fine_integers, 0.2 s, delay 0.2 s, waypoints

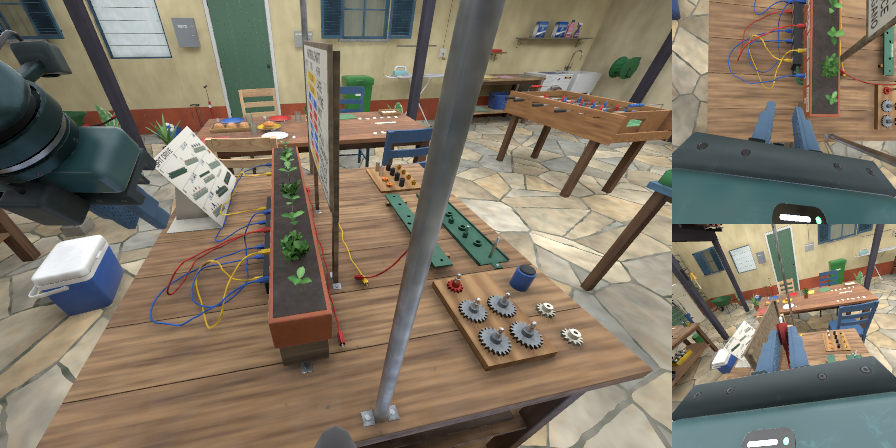R 560 -176 702, 93 34 -15, 35 -94 0, 13. L 370 223 408, 51 1 -86, 0 -100 -1, 25. Base. Head 0 35. Camera 117 0 578, 82 0 -58, 0 -100 0
55967,-17623,70175,-21915,-3979,-18793,1326,37045,22333,40799,-30219,11,-8291,2525,0,0,0,-18,6176

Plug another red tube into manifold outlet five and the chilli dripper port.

56092,-17735,75040,-21394,-3387,-19769,27,37090,22341,40784,-30222,10,-8291,2525,10,-17,2,-27,6174
